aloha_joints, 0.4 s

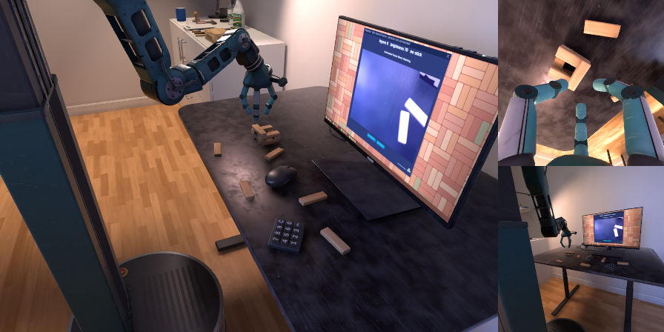R joints -26 11 100 -15 -74 -158, 474 158 853, 0 0 -100, -100 -5 0, 46, tips 0 -32 152, 27 16 152, -27 15 152. Torso joints 715. Base. Camera 82 -748 1282, 31 78 -55, 93 -37 0
[-0.445, 0.198, 1.740, -0.259, -1.287, -2.763, 0.31, 0.000, -0.032, 0.152, 0.027, 0.016, 0.152, -0.027, 0.015, 0.152, 0.715, 0.000, 0.000, 0.000]

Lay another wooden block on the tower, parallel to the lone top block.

[-0.373, 0.160, 1.787, -0.247, -1.286, -2.771, 0.31, 0.000, -0.032, 0.152, 0.027, 0.016, 0.152, -0.026, 0.015, 0.152, 0.715, 0.000, 0.000, 0.000]
